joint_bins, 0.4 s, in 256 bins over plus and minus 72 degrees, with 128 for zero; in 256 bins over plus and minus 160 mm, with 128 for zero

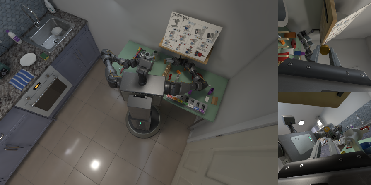R joints 36 52 -45 102 -19 69 -92, 442 -191 246, -25 89 39, 86 39 -34, 24. L joints 77 33 -111 135 39 -19 -48, 416 -48 298, 31 -93 21, -27 13 96, 30. Torso joints 747. Base. Camera -454 -101 1489, 37 10 -92, 16 -99 -5

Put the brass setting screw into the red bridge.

128 128 128 128 128 128 128 55 146 151 123 111 112 175 179 1 128 128 128 128
